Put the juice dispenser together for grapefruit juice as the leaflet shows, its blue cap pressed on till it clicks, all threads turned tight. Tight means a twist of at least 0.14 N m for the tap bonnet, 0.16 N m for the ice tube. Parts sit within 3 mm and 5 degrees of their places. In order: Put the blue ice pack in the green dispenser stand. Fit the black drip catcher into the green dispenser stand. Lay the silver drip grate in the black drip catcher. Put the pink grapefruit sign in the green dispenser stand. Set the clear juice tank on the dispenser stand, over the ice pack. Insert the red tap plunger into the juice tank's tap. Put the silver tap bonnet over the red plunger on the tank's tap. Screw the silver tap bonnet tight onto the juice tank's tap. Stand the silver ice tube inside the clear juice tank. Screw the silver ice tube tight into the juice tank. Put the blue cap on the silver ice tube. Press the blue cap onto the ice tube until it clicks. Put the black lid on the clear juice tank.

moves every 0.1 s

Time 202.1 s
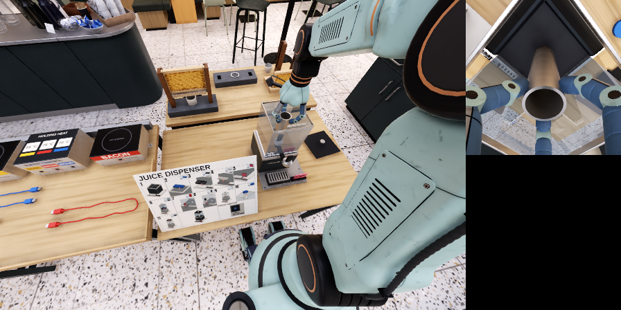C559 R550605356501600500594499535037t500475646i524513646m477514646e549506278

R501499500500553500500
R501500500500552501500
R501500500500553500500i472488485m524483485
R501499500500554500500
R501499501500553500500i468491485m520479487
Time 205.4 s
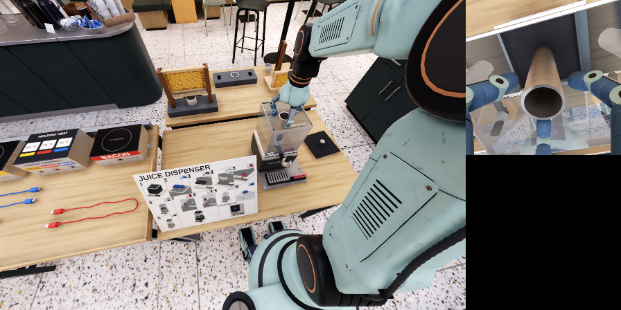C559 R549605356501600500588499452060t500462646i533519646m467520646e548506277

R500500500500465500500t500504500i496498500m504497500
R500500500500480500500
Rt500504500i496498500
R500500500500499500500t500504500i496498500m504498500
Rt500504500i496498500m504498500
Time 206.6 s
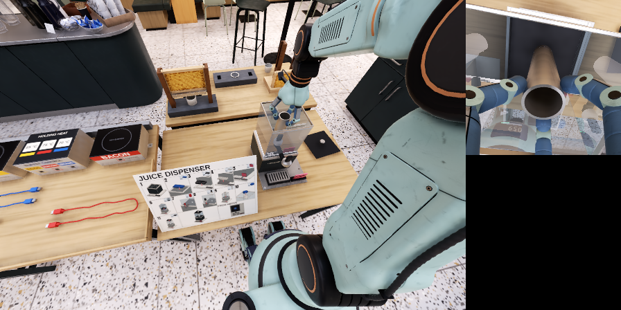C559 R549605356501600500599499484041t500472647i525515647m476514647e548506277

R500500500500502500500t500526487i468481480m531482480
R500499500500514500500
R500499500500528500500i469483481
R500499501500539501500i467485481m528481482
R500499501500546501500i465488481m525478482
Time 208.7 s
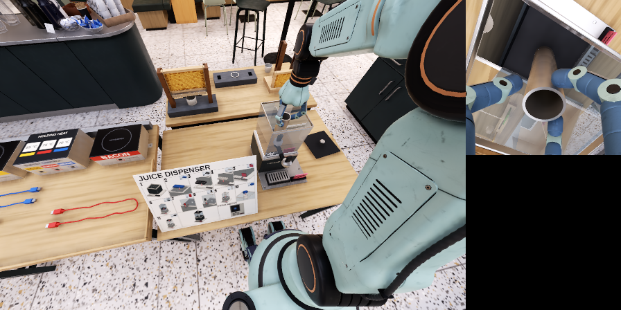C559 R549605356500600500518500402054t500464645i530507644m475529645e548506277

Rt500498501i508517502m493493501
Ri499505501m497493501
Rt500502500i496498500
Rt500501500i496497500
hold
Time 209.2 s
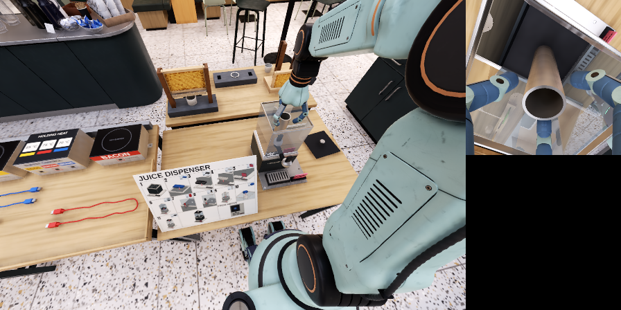C559 R549605356500600500518500402061t500462646i534520646m467520647e548506277

Rm500499500
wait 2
R500496500501499500500
R500491499502498500500
R501485499506494500500
R501480499510489500500t500493500i505503500m495503499
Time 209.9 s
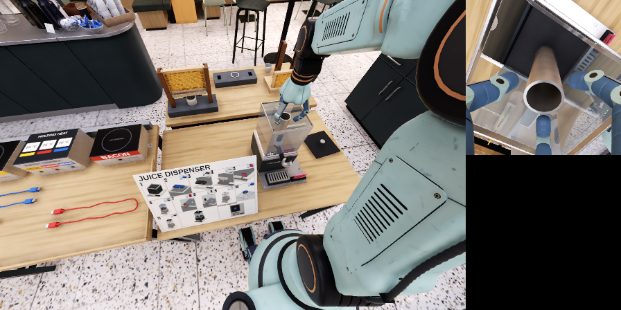C559 R549601356500600504523504403061t500462646i533519646m467519647e548505273

R503474501517481499500m494503499
R505472505521475497500m495503500
R508473511521472494500
R512475519519472491500
R515479528515472488500
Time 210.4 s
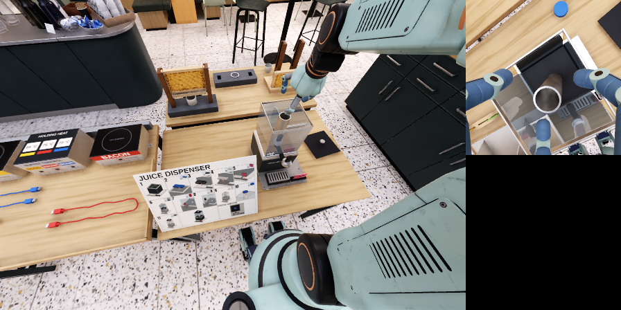C559 R553587362498593538564530429073t500455646i538522646m461522647e548501257

R518484535511473486500
R520492541508473485500
R521499543506473484500
R519509541505473483500
R518517538504472483500
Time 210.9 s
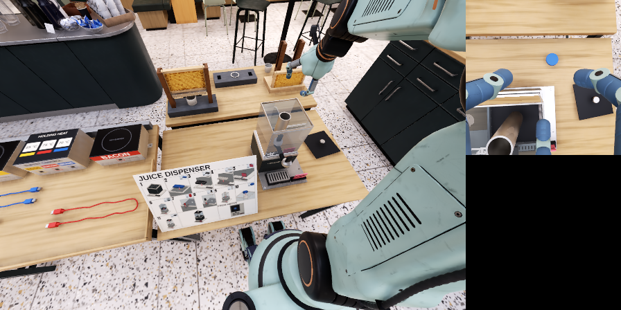C559 R562583381500587549594517470073t500455646i538522646m461522647e550504270

R516525535503472484500
R515532532503473484500
R512537529503473485500
R510540526501474486500
R509543524500474486500
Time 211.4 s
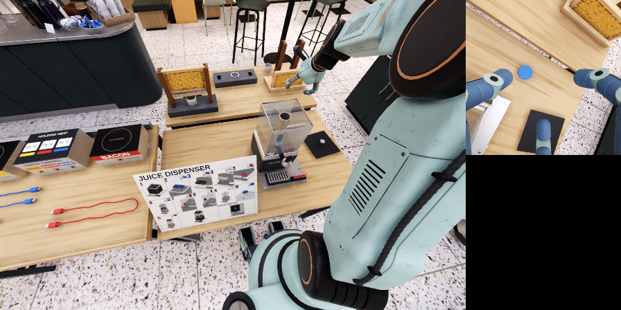C559 R571601400498585552596487525073t500455646i538522646m461522647e555513290

R507546522499474487500
R505548519498473489500
R504548515498473492500
R505547512499473495500
R505547509499472497500
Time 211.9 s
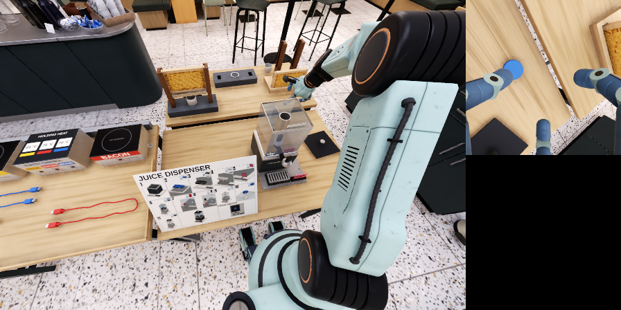C559 R573625409490588547572474565073t500455646i538522646m461522647e562528309

R505549507500470499500
R505548505501470502500
R504548503502472504500
R504547502503475504500
R503541502504481504500
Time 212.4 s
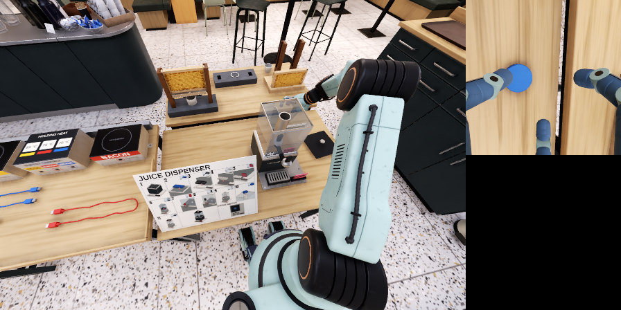C559 R575651412465587535529474592073t500455646i538522646m461522647e573551323

R502530501503488503500
R500520500502493502500
R499512500
R500506500
hold
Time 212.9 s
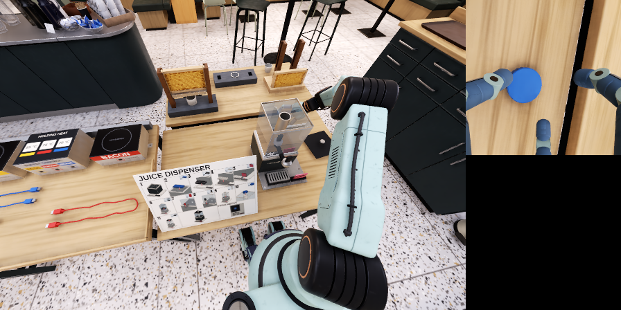C559 R575664412456584532514472595073t500455646i538522646m461522647e577561327

hold
hold
R499504499
R499509499
R498514500
R496518501499500500500
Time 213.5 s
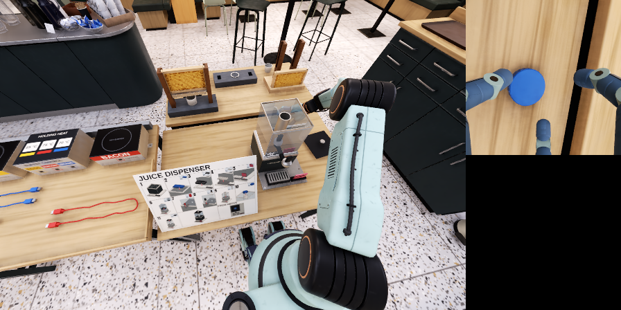C559 R575666412456584532514471595073t500455646i538522646m461522647e577563327

R494519502
R494516504
R495512503
R497506502
hold
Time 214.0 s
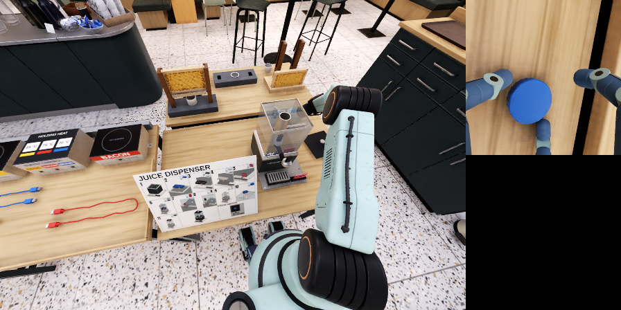C559 R572674413456584531514472595073t500456646i538522646m461522647e576568330

hold
hold
Rt500511501i490494501m510494500
hold
R500502501t500511500i490494500m510494500
Rt500501499i498499499m503498499
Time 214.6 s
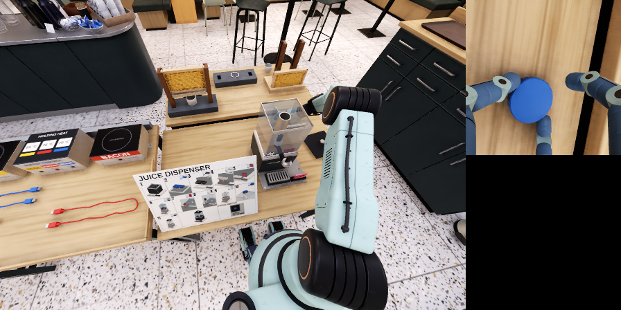C559 R572675414456584531514473595056t500464647i529517647m468520647e576569330

Rt500504498i496498498m507494497
Rt500507497i493496497m510491496
R500499500
R500496500t500510498i493496498m510490497
R500491500i496498499
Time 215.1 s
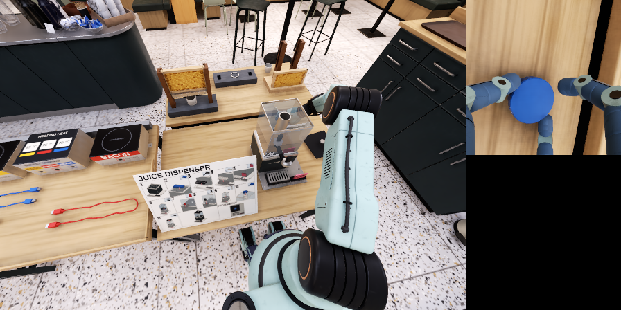C559 R572674414456584531515472595048t500464646i522513644m471520646e576568329

R500486500m508489497
R500485500
R500487500
R500492500
R500496500m507487497
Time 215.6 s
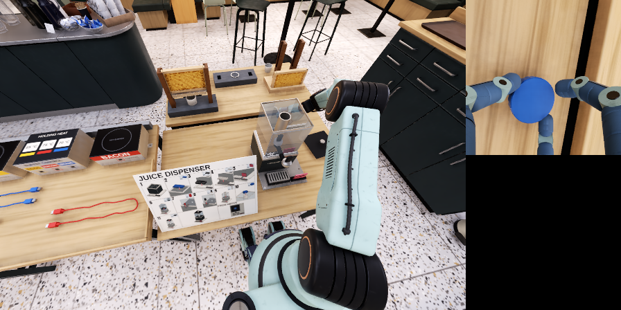C559 R572668414456584531514472595046t500465646i520512643m471520646e575564328

hold
hold
R499494500
R497487499500501500500
R495478498498503500500
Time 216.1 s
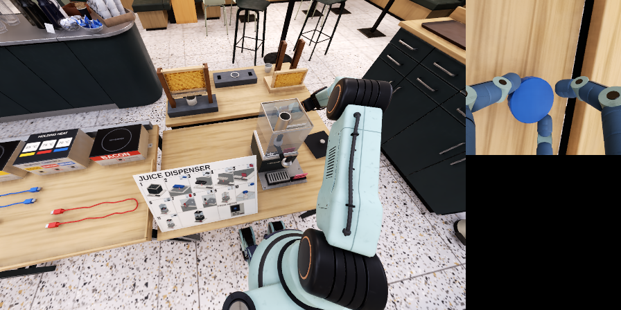C559 R571665413456584532515472595047t500464647i520512643m470520646e575561327

R493470498496506500500
R489459496494512499500
R486449494493517499500
R486445493493519498500
R486445492493519498500
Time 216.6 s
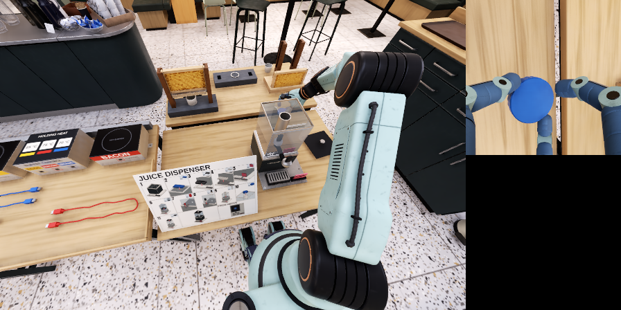C559 R566642411466588532538481591047t500464647i519512643m470519646e567542319

R486446490494519498500m507487497
R486448488496519498500
R487448487498519498500
R486447484499519498500
R486449480500519498500
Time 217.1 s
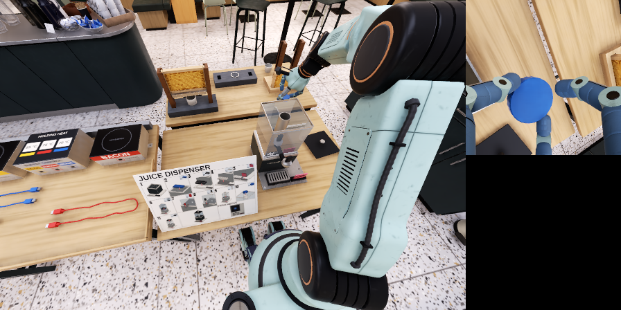C559 R560616405480591536564484575047t500464647i519512643m469519647e557521302

R486450477501519498500
R488453473501519498500
R489457468502519498500
R490466461503518498500
R491473455504518498500
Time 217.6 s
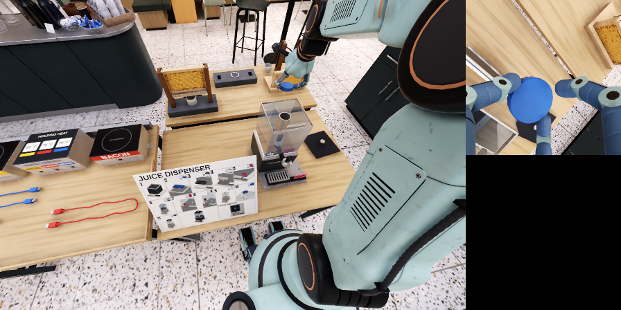C559 R553589388500590544587478544047t500464647i519512643m469519647e549506277

R492485450504517499500
R493498448504516500500
R495510452504514501500
R497517459504512501500
R498519472503509501500
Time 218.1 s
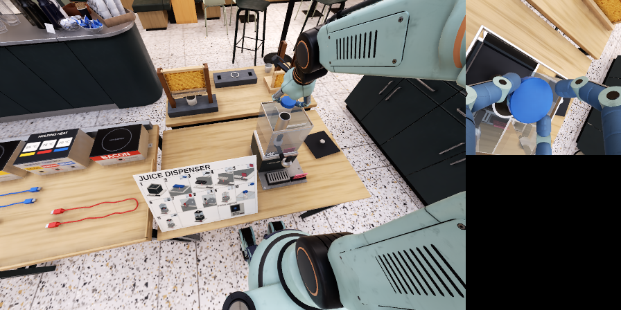C559 R550589363514585551595474517047t500464647i519512643m469519647e549500252

R498518484502505501500
R499513493500503500500
R500508497
R500504499
hold
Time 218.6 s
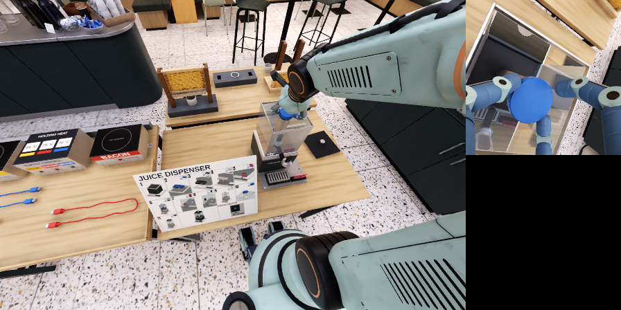C559 R550595358517584551596474511047t500464647i519512643m469519647e549500250

hold
R500501501
R500503501
R500504501500500499500
R500506501
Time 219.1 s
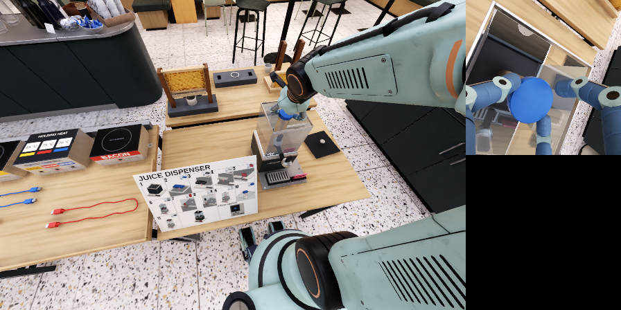C559 R550596358517584551596474511047t500464647i519512643m469519647e549500251

R500507500500500499500
R500508500
R500506500
R500504500
R500502500
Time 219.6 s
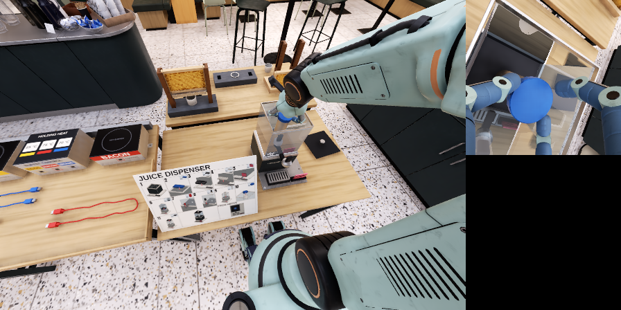C559 R550599358518584551596473511047t500464647i519512643m469519647e549500253

hold
R500501500
hold
Rt500507498m507492497
Rt500502499m502497499
Rt500499500i501501500m499500500
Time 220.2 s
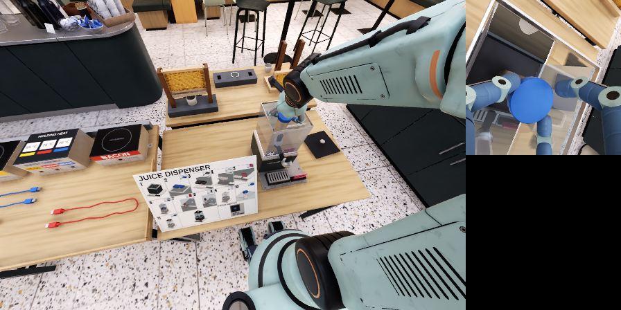C559 R550599358518584551596473511048t500464646i519512643m469520646e549500253

Rt500497500i503502500m497501500
Rt500495500i505503500m495502500
Rt500491500i514508502m491504500
Rt500494500i514508503m494502500
Rt500498500i512506502m498501500
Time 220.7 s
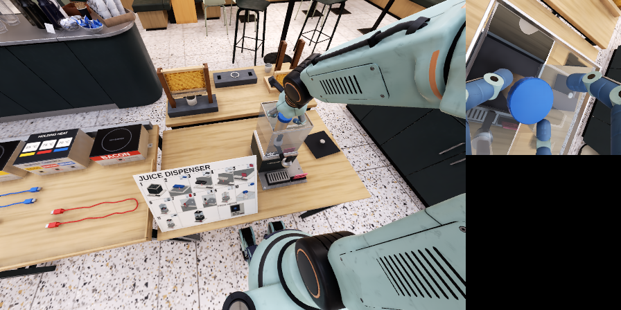C559 R550599358518584551596473511069t500455646i533519646m461523647e549500253

Ri507503501
Ri504502501m501499500
hold
hold
R500497499t500498500i502501500m498501500
R499494499i502501500
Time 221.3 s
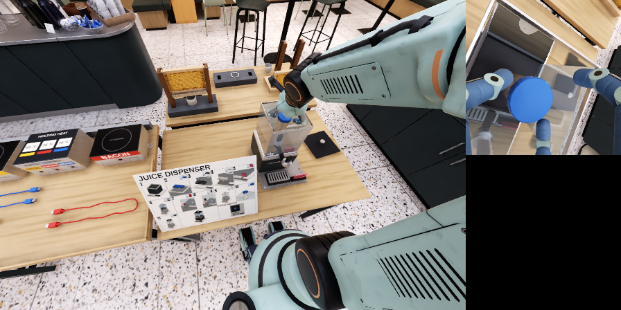C559 R550599358518584551596473511074t500455647i539522647m461522647e549500253

R499490498
R499487497
R499488497
R499492498t500505500i496498500m504498500
R499497499499500500500
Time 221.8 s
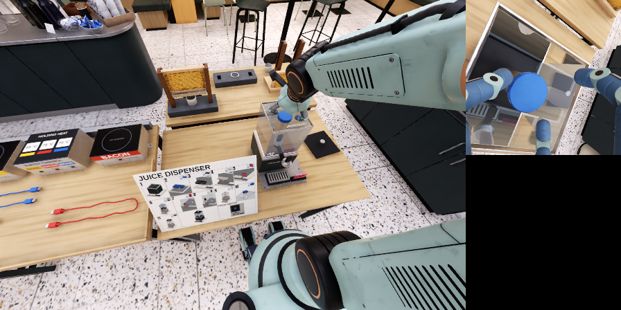C559 R549593357518584551596473511072t500457647i538522647m461522647e550500249

R500499500497500501500t500505500i496498500m504497500
R501500501494500502500t500505500i495497500m504497500
R501501501492500503500t500505500m504497500
R500502501491500503500t500505500i495497500m504498500
R500501500491500503500t500505500i495497500m505498500
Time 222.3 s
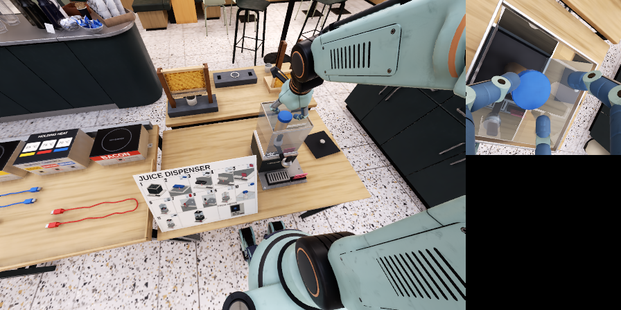C559 R549594357514591540597479514058t500464647i532518647m467519647e549500253

R500501500491500503500t500505500i495497500m505498500
R500501501490500503500t500505500i495497500m505498500
R500501501490500504500t500505500i495497500m504497500
R500501501491500504500t500505500i495497500m504497500
R500501501491500503500t500505500i495497500m504497500
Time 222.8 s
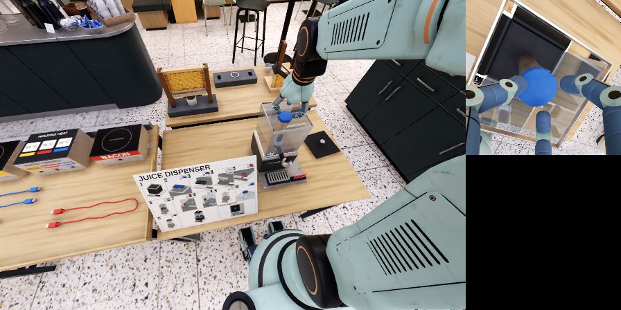C559 R549594356507597523598488517042t500472647i524514647m474515647e548501260

R500502501490500503500t500505500i495497500m504498500
R500502501490500503500t500505500i495497500m504498500
R501501501491500503500t500505500i495497500m504498500
R500501500491500503500t500505500i495497500m504497500
R500502500491500503500t500505500i495497500m504497500
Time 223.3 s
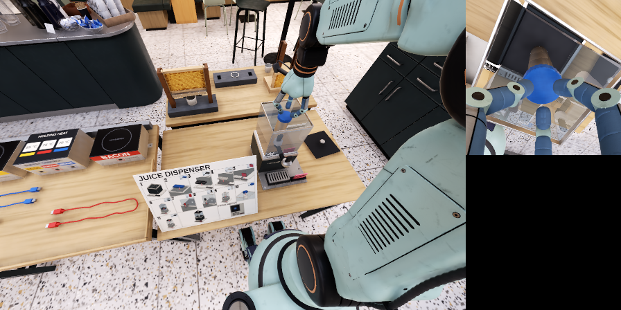C559 R549595356502600505598497519026t500480647i517510647m479512647e548504270

R500502501494500502500t500505500i495497500m505497500
R501502501496500501500t500505500i495497500m505498500
R500502500t500505500i495497500m505498500
R500504500t500505500i495497500m505497500
R500504500t500505500i495497500m505497500
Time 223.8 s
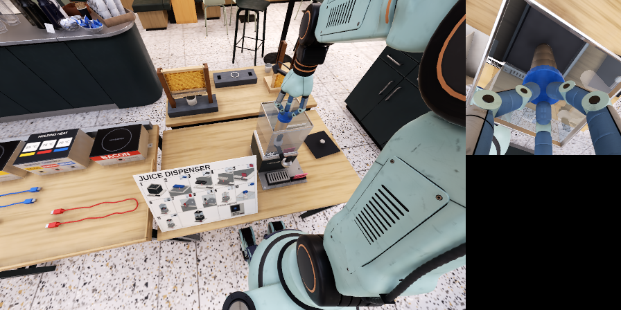C559 R549597356500600500598500519012t500487647i511506647m486508647e548505274

R500504500t500505500i495497499m505497500
R500504500t500505500i494497499m505497500
R500504500t500505500m505497500
R500505500t500505500i497498500m505497500
R500507500m505497499
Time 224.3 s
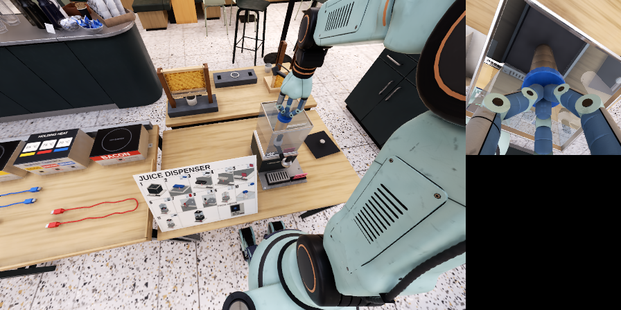C559 R549598356500600500598500519000t500493648i506504648m492505648e548505275

R500511500t500508495i490494494m510494494
R500513500t500521487i475485481m524486482
R500516500t500530478i464479465m535480467
R500518499t500532476i463478461m536479463
R501519499i463477462
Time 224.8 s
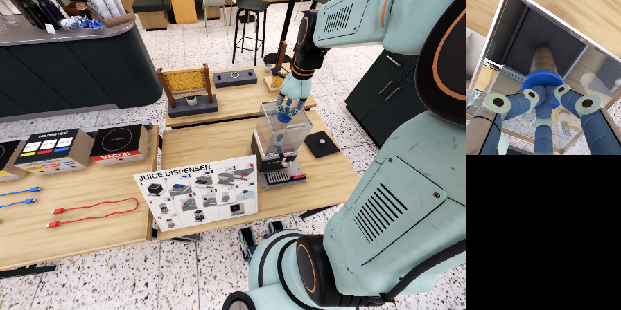C559 R549599357500600501598500519000t500496646i504504646m494504646e548505276

R501519499498500500500t500530477m535479464
Ri464477463
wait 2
R501514499t500526480i467479468m532481469
R501508499t500510492i484489486m516491487
R501502499t500489499i507502498m494503498
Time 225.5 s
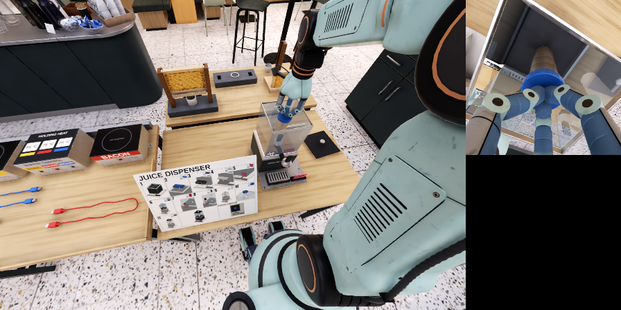C559 R549599357500600500598500519000t500495645i504504646m494503646e548505275

R500497499t500482501i516508501m486508501
R500491499
R500487499
R500486500m496503501
R500488500
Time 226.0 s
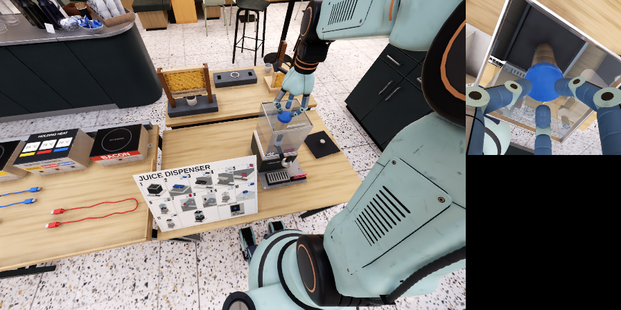C559 R549594356500600500598500519029t500477646i520511647m481511646e548505274

R500493500
hold
hold
hold
R504498501501500500500t500491500i508504500m492505500
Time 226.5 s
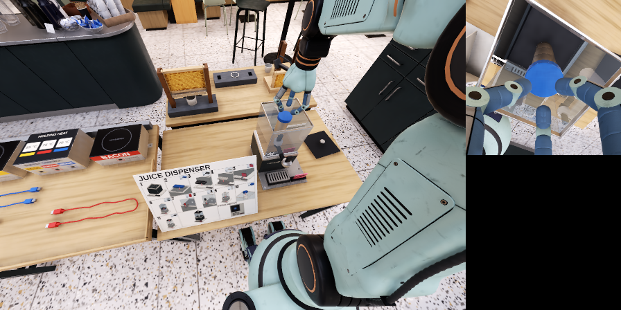C559 R549592356500600500598500519031t500476647i520512647m480511647e548505273

R510495502503500500500
R519491504508499500500i506504500
R529489505514499499500
R541490506522499497500
R550492509528498495500
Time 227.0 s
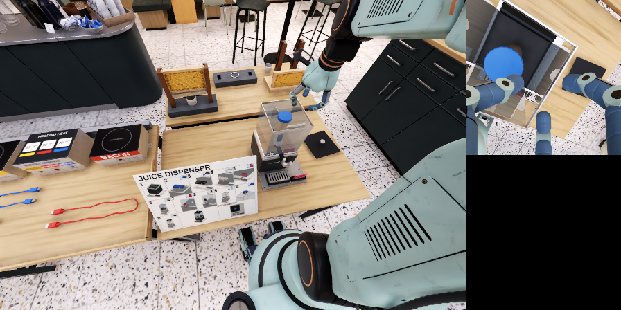C559 R562588359501598521598495519048t500468647i527516647m473516647e549502263

R553500510526498494500
R552510511521499493500
R548522512513500492500
R544532512507499492500
R540541511502497493500
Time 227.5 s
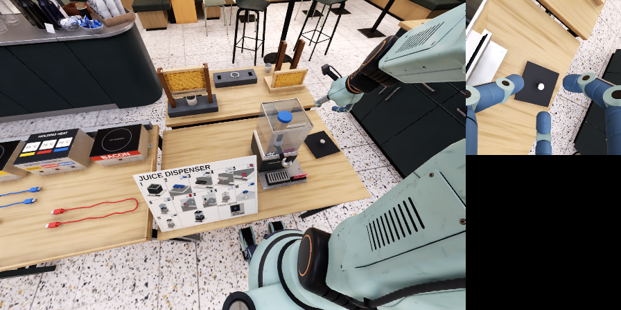C559 R591597366511585551595476519048t500468647i528516647m473516647e551502263

R536546510499495494500
R534549509497494494500
R531550508496493494500
R530551506495493495500
R530551505494492496500
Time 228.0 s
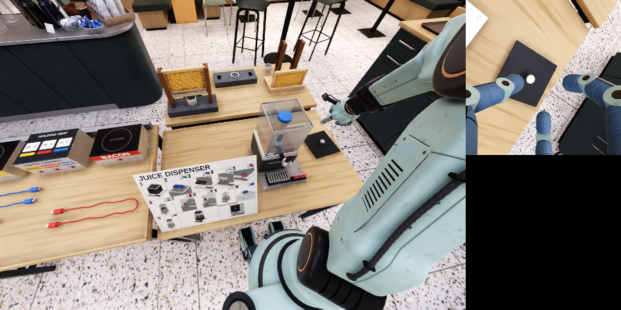C559 R608624370513588546589469533048t500468647i528516647m473516647e563510284

R530551505494491499500
R529552505495491502500
R526552504496491505500
R523549503497492506500
R518541503499494505500
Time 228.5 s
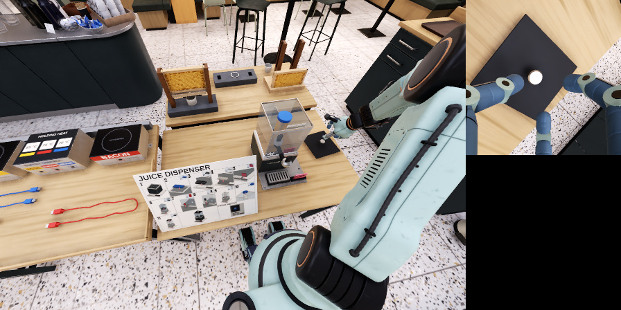C559 R621649372501591540585478548048t500468647i527516647m473516647e582528302

R512532503500496503500
R507522502
R504513501
R502506501
R501501501500500500500
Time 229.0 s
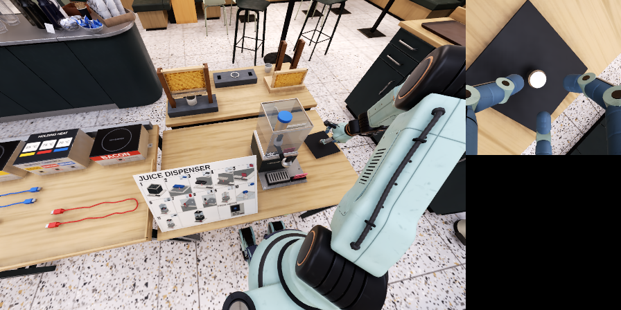C559 R625660374497591540584480551048t500468647i527516647m473516647e588536307

hold
hold
R499504499
R499510499
R499517501499500501500
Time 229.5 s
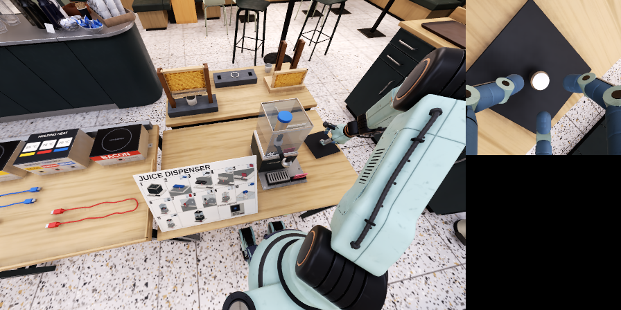C559 R625663373497592540584480551048t500468647i527516647m473516647e589537308

R499522503
R499523504
R499520505
R500513504
R500507503
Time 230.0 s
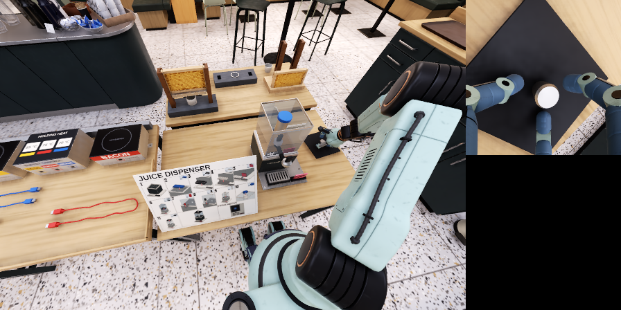C559 R624673375496592539584481551048t500468647i527516647m473516647e592545312

R500503502
hold
Rt500505500i495497500m504497500
hold
hold
Rt500504500i495497500m504497500
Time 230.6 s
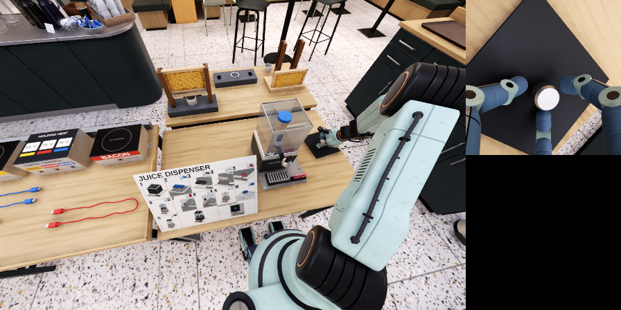C559 R624673376496592540584481551038t500473646i523514647m476514646e592546313

Rt500504500i495497500m504498500
Rt500504500i495497500m504498500
Rt500504500i499499499m504498500
Rt500504500i500500499m504498500
Rt500504500m504498500
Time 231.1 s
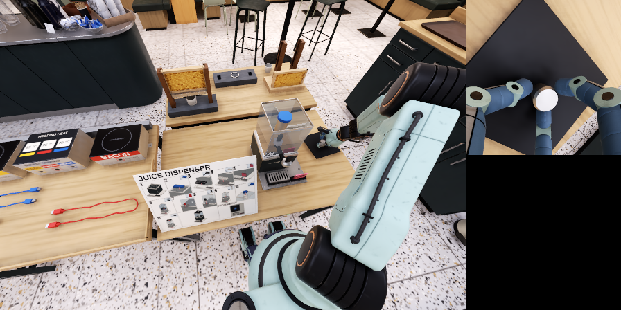C559 R624673376496592540584481551028t500479646i520512647m482511646e592546313

Rt500504500m504497500
Rt500504500m499500500
Rt500502499i497498499m503498498
Rt500506497i490494496m510494495
R500500500t500509495i486492493m515491492
Ri487493494m514492493
R500497500t500509496
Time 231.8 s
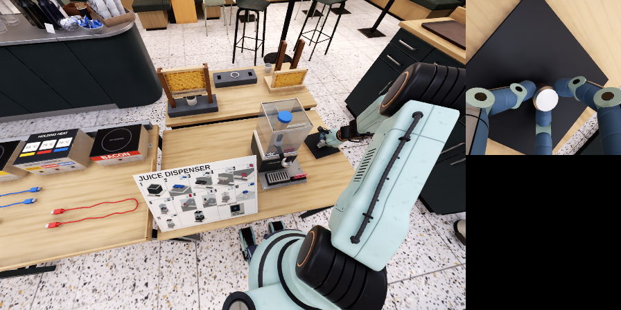C559 R624673376496592540584481551022t500482646i519511646m484509646e592546313

R500493500i488494495
R500488500
R500484500
R500484499t500511495i487493494m515492492
R500487499t500512494i485492492m517491491
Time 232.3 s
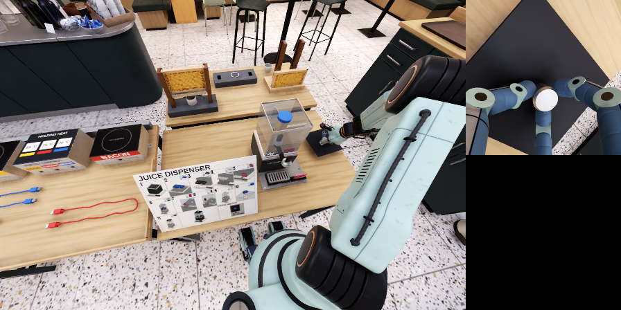C559 R624667376496592540584481551022t500482646i518510646m484509646e590542310

R500493500t500514493i483491491m518490489
hold
hold
hold
R498493499
R495486498
